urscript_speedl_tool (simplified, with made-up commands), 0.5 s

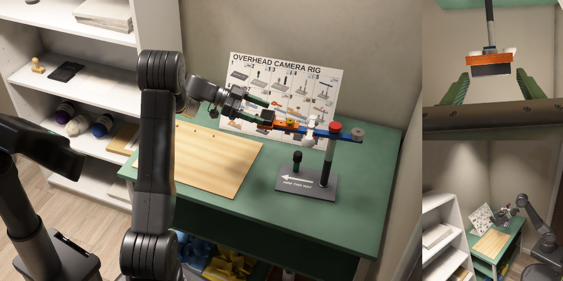R 133 863 1079, 92 27 -28, 29 0 96, 75. Camera 1143, -2 67 74, 100 3 0

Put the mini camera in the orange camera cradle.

speedl(in_tool([-0.118, 0.000, -0.066, 0.00, 0.00, 0.00]), a=5)
rq_move(81)
